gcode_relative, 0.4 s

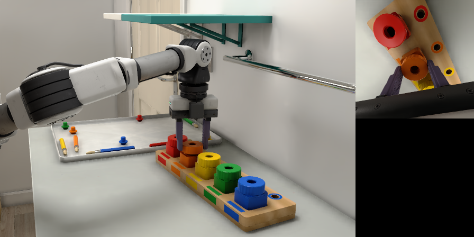R 735 -156 82, 0 0 -100, 98 -20 0, 52. Base. Camera 355 -1025 402, 35 90 -26, 93 -36 1

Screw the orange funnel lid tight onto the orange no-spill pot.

G91 G1 X-0.5 Y-0.2 Z-1.6 A-0.6 B-0.1 C-46.8 S48.3
